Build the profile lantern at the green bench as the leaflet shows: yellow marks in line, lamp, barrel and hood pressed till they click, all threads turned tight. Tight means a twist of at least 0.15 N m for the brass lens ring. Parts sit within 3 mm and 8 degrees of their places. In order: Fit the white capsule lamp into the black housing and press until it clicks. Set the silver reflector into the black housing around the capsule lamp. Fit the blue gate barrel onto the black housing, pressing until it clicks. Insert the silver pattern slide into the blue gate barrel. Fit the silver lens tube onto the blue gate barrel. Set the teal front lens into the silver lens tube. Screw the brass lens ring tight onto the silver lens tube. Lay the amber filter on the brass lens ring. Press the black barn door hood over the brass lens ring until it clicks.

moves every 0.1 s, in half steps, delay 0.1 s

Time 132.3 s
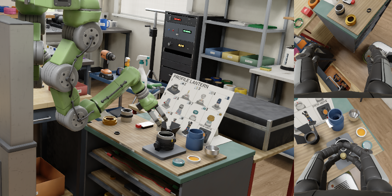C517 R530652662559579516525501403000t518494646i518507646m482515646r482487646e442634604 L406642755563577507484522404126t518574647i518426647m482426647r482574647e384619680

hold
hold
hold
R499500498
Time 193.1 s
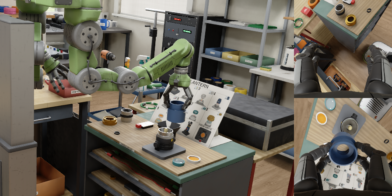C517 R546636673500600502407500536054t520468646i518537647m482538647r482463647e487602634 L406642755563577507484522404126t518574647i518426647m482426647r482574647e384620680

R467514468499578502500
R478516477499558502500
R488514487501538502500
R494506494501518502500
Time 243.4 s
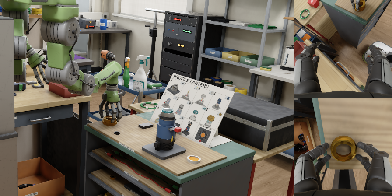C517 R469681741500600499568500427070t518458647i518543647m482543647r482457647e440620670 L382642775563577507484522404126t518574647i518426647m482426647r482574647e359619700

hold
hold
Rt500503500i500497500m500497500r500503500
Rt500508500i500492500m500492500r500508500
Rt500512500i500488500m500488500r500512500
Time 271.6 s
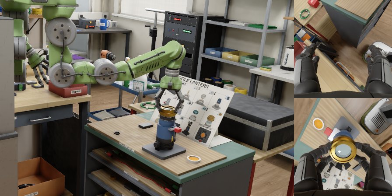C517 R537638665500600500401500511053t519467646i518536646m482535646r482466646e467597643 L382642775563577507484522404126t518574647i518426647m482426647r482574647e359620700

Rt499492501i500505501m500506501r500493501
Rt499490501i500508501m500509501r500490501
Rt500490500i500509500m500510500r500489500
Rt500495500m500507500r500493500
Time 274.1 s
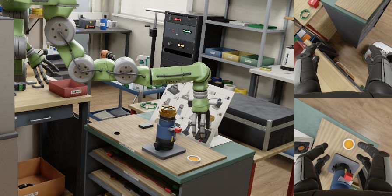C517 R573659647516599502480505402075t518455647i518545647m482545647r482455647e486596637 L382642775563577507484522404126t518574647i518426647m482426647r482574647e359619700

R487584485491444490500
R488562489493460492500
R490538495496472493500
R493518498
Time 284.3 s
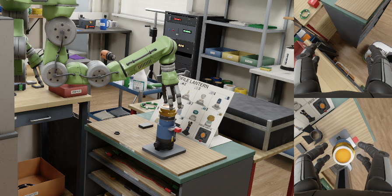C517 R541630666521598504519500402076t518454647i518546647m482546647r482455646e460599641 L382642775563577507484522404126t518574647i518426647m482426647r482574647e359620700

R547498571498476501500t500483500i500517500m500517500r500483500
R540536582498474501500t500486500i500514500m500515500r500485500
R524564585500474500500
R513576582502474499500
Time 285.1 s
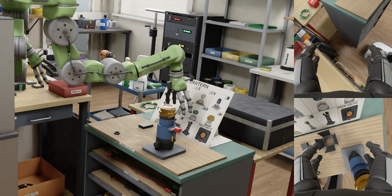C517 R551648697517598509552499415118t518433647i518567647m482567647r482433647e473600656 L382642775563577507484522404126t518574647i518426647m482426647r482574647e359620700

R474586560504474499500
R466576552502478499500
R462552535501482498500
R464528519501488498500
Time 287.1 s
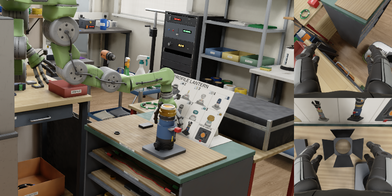C517 R543675711515598514569500427118t518433647i518567647m482567647r482433647e469610660 L382642775563577507484522404126t518574647i518426647m482426647r482574647e359620700

R502538501
R501528502
R500522500
R499512498
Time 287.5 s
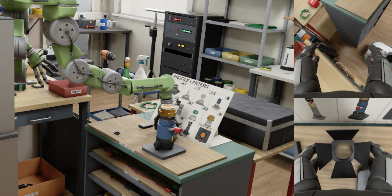C517 R544681712515598514569500427118t518433647i518567647m482567647r482433647e470611660 L382642775563577507484522404126t518574647i518426647m482426647r482574647e359620700

hold
hold
Rt500503500i500498500m500498500r500503500
Rt500508500i500492500m500493500r500508500
Rt500512500i500489500m500489500r500512500
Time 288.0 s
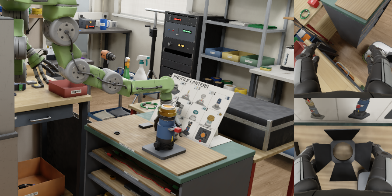C517 R544683711515598514569500427112t518436647i518565647m482565647r482436647e470611660 L382642775563577507484522404126t518574647i518426647m482426647r482574647e359620700

Ri500489500m500489500r500511500
Rt500506500i500489500m500489500r500512500
Rt500501500i500495500m500501500r500501500
Rt500511502i500476500m500475500r500525500
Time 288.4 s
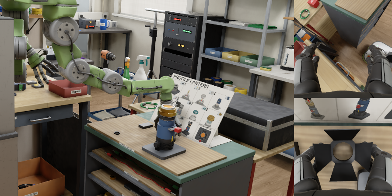C517 R544683712515598514569500427093t518445647i518553647m482555647r482447646e470611660 L382642775563577507484522404126t518574647i518426647m482426647r482574647e359620700

Rt500532498i500451491m500449491r500550490
Rt500547492i500434478m500431477r500567477
Rt500546491i500439480m500440480r500558480
Rt500535496i500451489m500455491r500544490
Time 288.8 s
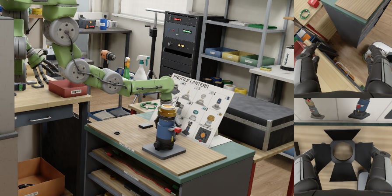C517 R544683711515598514569500427073t518453646i518541643m482539643r482461643e470611660 L382642775563577507484522404126t518574647i518426647m482426647r482574647e359620700

Rt500525499i500463496m500468498r500535496
Rt500518502i500473501m500478502r500524500
R498494499t500511502i500483503m500488504r500514503
R498480499500504500500t500504503i500492504m500496504r500503504
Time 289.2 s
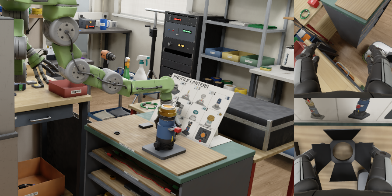C517 R544683711515598514569500427083t518448646i518546645m482545645r482458644e470611660 L382642775563577507484522404126t518574647i518426647m482426647r482574647e359620700

R499462498501508502500t500498502i500501503m500504503r500493504
R496442495499522504500t500497501i500502502m500503502r500493502
R494424487498538507500t500507501i500493501m500493501r500505501
R489408478498554507500t500522501i500471499m500471499r500530498
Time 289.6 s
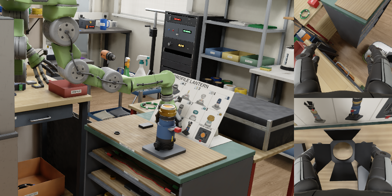C517 R543672710515598512557501418095t518442647i518553647m482554647r482447647e470609660 L382642775563577507484522404126t518574647i518426647m482426647r482574647e359620700

R486398469498562507500t500540496i500447488m500446488r500554487
R482396462498564507500t500548491i500436478m500436479r500562478
R480398456495564506500t500540494i500443483m500445484r500552485
R478402450495566506500t500529498i500456492m500461494r500539493
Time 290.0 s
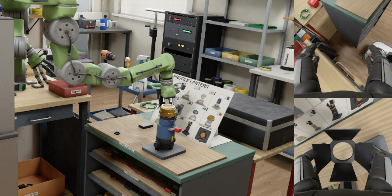C517 R541654704515599506523502403073t518453646i518542643m482539643r482461643e468605659 L382642775563577507484522404126t518574647i518426647m482426647r482574647e359620700

R477404444497566503500t500520501i500469499m500474501r500529499
R476406441496566501500t500514502i500479503m500484504r500518502
R472410435496566501500t500507503i500489504m500493505r500508504
R470418430496566501500t500500502i500497503m500500503r500497503
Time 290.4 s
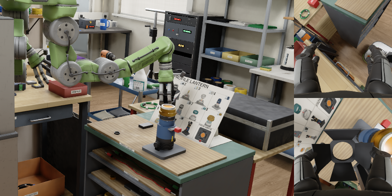C517 R537635693515599497477501403082t518448646i518546645m482546646r482458645e466599656 L382642775563577507484522404126t518574647i518426647m482426647r482574647e359620700

R469428426496564499500t500498501i500499502m500500502r500495502
R469452426495558497500t500502501i500494502m500494501r500502502
R471480432495548497500t500516501i500480500m500479500r500520500
R478506450496536499500t500531499i500459494m500459494r500542494
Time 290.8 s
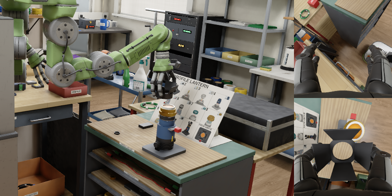C517 R530623677514598489436500423091t518443647i518551647m482550647r482450647e460592650 L382642775563577507484522404126t518574647i518426647m482426647r482574647e359620700

R487518472496524499500t500547492i500438480m500439481r500562480
R494516487498514501500t500541494i500444484m500446485r500553485
Rt500528498i500457492m500461494r500538494
Rt500518501i500471499m500476501r500526499
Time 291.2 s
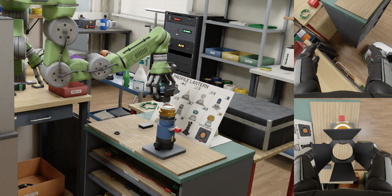C517 R529625673512598486427500431073t518453645i518542643m482539643r482461643e458593648 L382642775563577507484522404126t518574647i518426647m482426647r482574647e359620701

Rt500511502i500481503m500487504r500516503
R499498496t500504502i500492504m500496504r500505504
R503500489501498496500t500497502i500500504m500503504r500494504
R509502481503498491500t500496501i500501502m500503502r500494502
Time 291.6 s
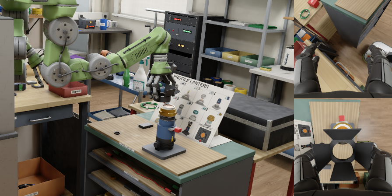C517 R529625672513598486428500431089t518445647i518550646m482550647r482452646e458594648 L382642775563577507484522404126t518574647i518426647m482426647r482574647e359620700

R515506468506500486500t500500501i500497501m500498501r500500501
R519506461507500483500t500514501i500481500m500480500r500520500
R516512464506500486500t500532499i500457494m500457494r500544493
R511516474505498488500t500548492i500437480m500437480r500564479
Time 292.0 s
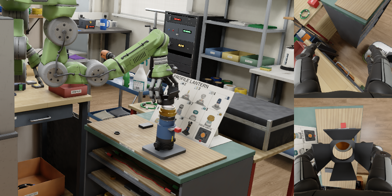C517 R533627666523597491429511431085t518447647i518548646m482548646r482454646e456602644 L382642775563577507484522404126t518574647i518426647m482426647r482574647e359620700

R506520486t500543493i500441482m500443483r500556483
R501520496t500531497i500453490m500457492r500541492
R502512501t500520500i500466498m500472500r500530498
R507502502t500513502i500477502m500483504r500519502
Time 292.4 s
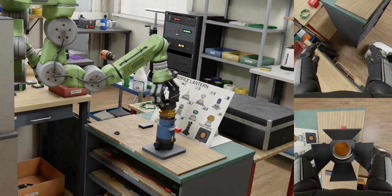C517 R535631664526596492429513430075t518451646i518543643m482541643r482460643e455606643 L382642775563577507484522404126t518574647i518426647m482426647r482574647e359620701

R509500501497500509500t500506503i500488504m500492505r500508504
R506504500495500518500t500499502i500496503m500499503r500498504
R504508501494502523500t500498502i500499503m500500502r500496503
R502512499494500521500t500501501i500495502m500495501r500502502
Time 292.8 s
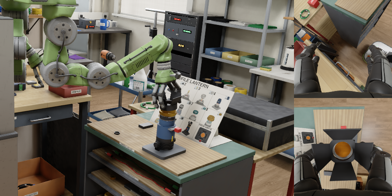C517 R536632665518598490428505430089t518445647i518550646m482550647r482451646e459603644 L382642775563577507484522404126t518574647i518426647m482426647r482574647e359620701

R500512500496500514500t500513501i500482500m500483500r500518500
R498512499t500530499i500460494m500461495r500541494
Rt500546493i500439482m500440483r500561481
Rt500541494i500443484m500445485r500554484
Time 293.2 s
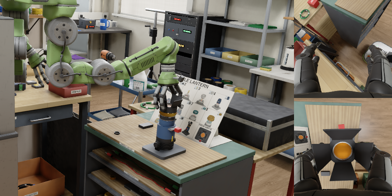C517 R536634665509599487428498431078t518451646i518544645m482543645r482459644e463599646 L382642775563577507484522404126t518574647i518426647m482426647r482574647e359620700

R498502499t500529498i500456492m500459493r500538494
Rt500518501i500469499m500474501r500527500
R499502498t500511502i500480502m500485504r500516503
R498512499t500504502i500490504m500494504r500505504
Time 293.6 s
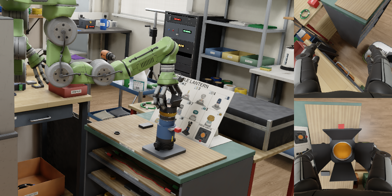C517 R536634665509599487428498431080t518450646i518545645m482544645r482458644e463599646 L382642775563577507484522404126t518574647i518426647m482426647r482574647e359620700

R498524499t500497502i500499503m500501503r500496503
R498534499t500496501i500501502m500502502r500494502
R499546496t500499502i500496502m500497502r500503502
R501546496t500509502i500484501m500484501r500518501
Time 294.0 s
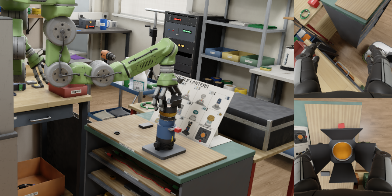C517 R536636665510599488428499431093t518443647i518551647m482554647r482445646e463601646 L381642775563577507484522404126t518574647i518426647m482426647r482574647e359620701

R499550496t500524500i500464496m500461496r500541496
R499552496t500523500i500467496m500464497r500538497
Ri500470497
Rt500516500m500473499
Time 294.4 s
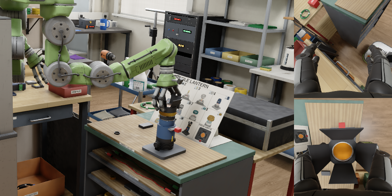C517 R536637666510599490428500431074t518452647i518542645m482542644r482457643e464601646 L380642775564577507484522404126t518574647i518426647m482426647r482574647e359620700

Ri500473498r500528499
R502550493t500509502i500481501m500482503r500520502
R502536493t500500502i500493503m500494504r500508504
R502522493t500496502i500500503m500500504r500502505
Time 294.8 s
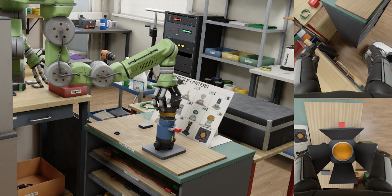C517 R536637666509599490428499431079t518449647i518544646m482545645r482455644e464601646 L381642775564577507484522404126t518574647i518426647m482426647r482574647e359620700

R502508493t500496501i500502502m500501503r500501504
R499498496t500498500i500500501m500500502r500503502
R499496496t500506501i500489501m500488502r500514502
Rt500520500i500471498m500469498r500532498
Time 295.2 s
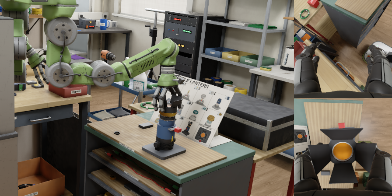C517 R536636665509599488428498431091t518443647i518550647m482552647r482448646e463600646 L382642775563577507484522404126t518574647i518426647m482426647r482574647e359620701

Rt500534498i500452490m500450491r500550491
Rt500532498i500454490
R500498494t500529498i500457491m500462493
Rt500521500i500467496m500473499r500530498
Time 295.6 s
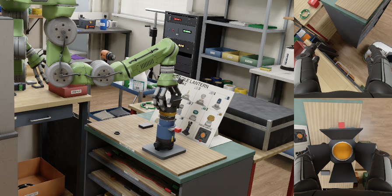C517 R536636666509599488428498430072t518453646i518541644m482537643r482461642e463600646 L382642775563577507484522404126t518574647i518426647m482426647r482574647e359620700

R502496493t500512502i500477500m500485503r500519502
R502492493t500504502i500488502m500495504r500508504
R502490493t500497502i500499503m500504504r500498505
Rt500497501i500502503m500504503r500497504
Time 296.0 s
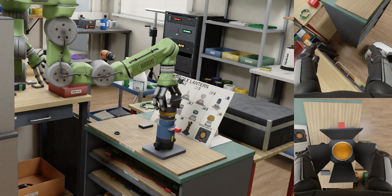C517 R536636666508599488428498430083t518447647i518545646m482546646r482454645e463600646 L382642775563577507484522404126t518574647i518426647m482426647r482574647e359620700

Rt500497501i500503502m500504502r500498503
Rt500502501i500497501m500497501r500506502
Rt500515501i500478499m500477500r500526500
R499496496t500535498i500452490m500451491r500551490
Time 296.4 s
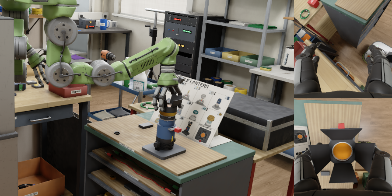C517 R536635665509599488428498431093t518442647i518551647m482552647r482447646e463600646 L382642775563577507484522404126t518574647i518426647m482426647r482574647e359620700

R499500496t500545494i500441482m500441483r500561482
R499502496498500499500t500517501i500474498m500475498r500525499
Rt500491501i500509503m500512503r500488504
Rt500488501i500510503m500514504r500486504
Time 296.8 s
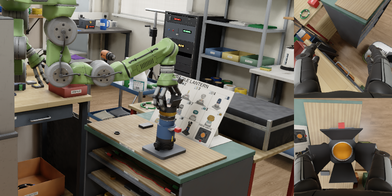C517 R536636666509599488428498430079t518449647i518544645m482541644r482457644e463600646 L382642775563577507484522404126t518574647i518426647m482426647r482574647e359620700

Rt500492500i500508502m500511502r500489502
Rt500497500i500504501m500505501r500496501
Rt500497501i500503501m500504501r500498501
Rt500493500i500511500m500511500r500491501
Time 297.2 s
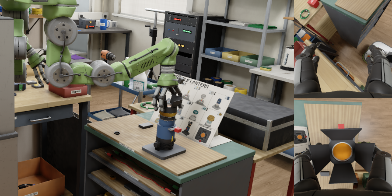C517 R536636665509599487428498430098t518440647i518553647m482554646r482444646e463600646 L382642775563577507484522404126t518574647i518426647m482426647r482574647e359620700

Rt500489499i500516499m500516499r500486500
R498500499t500491498i500517498m500516499r500486500
Rt500494498i500508499m500509499r500491500
Rt500501500i500501500m500500501r500496500
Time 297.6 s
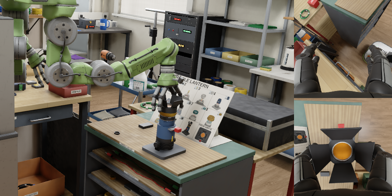C517 R536636665509599487428498431125t518429646i518570646m482570646r482428646e463600646 L382642775563577507484522404126t518574647i518426647m482426647r482574647e359620700

Rt500504501i500496501m500496501r500501501
Rt500505501r500503501
Ri500498500m500497500r500505502
Rm500497500r500506502
Rr500507502
Rr500507501
R498490499r500507501
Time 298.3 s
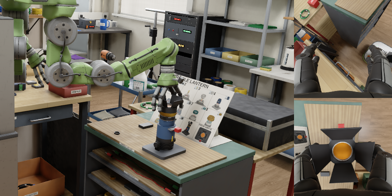C517 R536636665509599487428498431118t518433646i518567647m482566647r482430646e463600646 L382642775563577507484522404126t518574647i518426647m482426647r482574647e359620700

R496474499
R496452501
R495438504m500501500r500499500
R495428504
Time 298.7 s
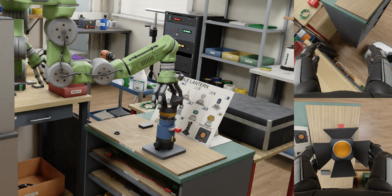C517 R536631665509599487428498431118t518433646i518567646m482566647r482435647e463597646 L382642775563577507484522404126t518574647i518426647m482426647r482574647e359620700

R495428504
R511434496503500495500
R533446486507498489500
R541460456512498484500
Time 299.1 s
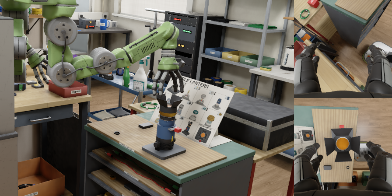C517 R537616666512599488428500430118t518433646i518567646m482567646r482434647e465585646 L382642775563577507484522404126t518574647i518426647m482426647r482574647e359620700

R528472422514498479500
R504482398516498476500
R482490393517498474500
R463496394517498474500
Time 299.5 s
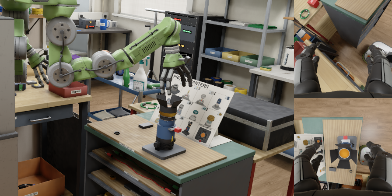C517 R543611650526597499431518430118t518433646i518567646m482567646r482434647e461594636 L382642775563577507484522404126t518574647i518426647m482426647r482574647e359620700

R451500400516498476500
R445500414514498479500
R444502433511498482500
R450502453508498485500e453544483 Le500498500
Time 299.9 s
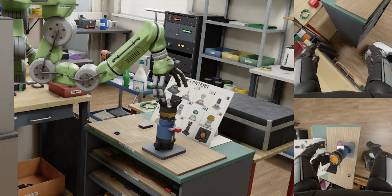C517 R534610631542590511437538432118t518433646i518567646m482567646r482434647e447605628 L382642775563577507484522404126t518574647i518426647m482426647r482574647e359620701

R462502470505500490500
R479500486505500494500
R492500494
R498500499
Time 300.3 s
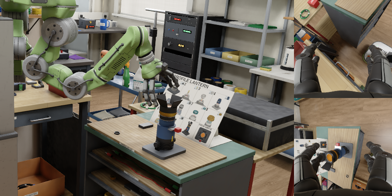C517 R527610626548586515440545434118t518433646i518567646m482567646r482434647e443610627 L382642775563577507484522404126t518574647i518426647m482426647r482574647e359620700

hold
hold
hold
hold
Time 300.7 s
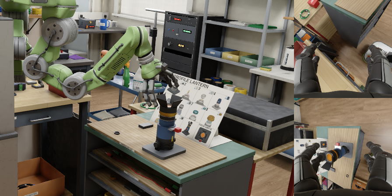C517 R527611626548587515440545434118t518433646i518567646m482567646r482434647e443610627 L382642775563577507484522404126t518574647i518426647m482426647r482574647e359620700

hold
hold
hold
hold
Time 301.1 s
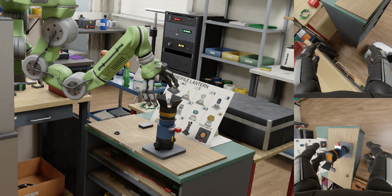C517 R527611626548587515440545434118t518433646i518567646m482567646r482434647e443610627 L382642775563577507484522404126t518574647i518426647m482426647r482574647e359620700

hold
hold
hold
hold
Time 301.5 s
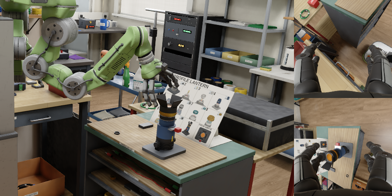C517 R527611626548587515440545434118t518433646i518567646m482567646r482434647e443610627 L382642775563577507484522404126t518574647i518426647m482426647r482574647e359620700

done
